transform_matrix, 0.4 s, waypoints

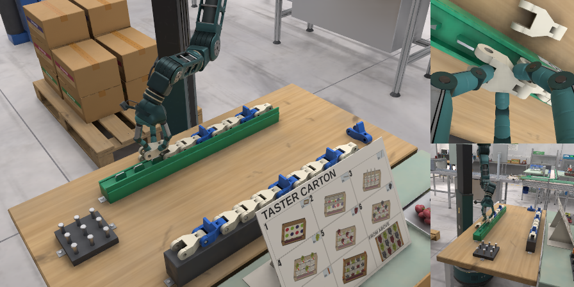R -94 -487 114, -3 -3 -100, 71 70 -4, 27, tips 0 -20 153, 20 11 153, -20 11 152. Base. Camera 262 -1548 921, -12 80 -59, 99 13 -4
matrix: -0.702 0.712 -0.029 -0.094 0.713 0.701 -0.029 -0.487 0.000 -0.041 -0.999 0.114; gripper: 0.027; thumb: 0.000 -0.020 0.153; index: 0.020 0.011 0.153; middle: -0.020 0.011 0.152
base: 0.000 0.000 0.000

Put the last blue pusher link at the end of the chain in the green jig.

matrix: -0.694 0.719 -0.031 -0.092 0.720 0.694 -0.021 -0.488 0.006 -0.036 -0.999 0.112; gripper: 0.012; thumb: 0.000 -0.010 0.149; index: 0.008 0.003 0.147; middle: -0.008 0.006 0.147
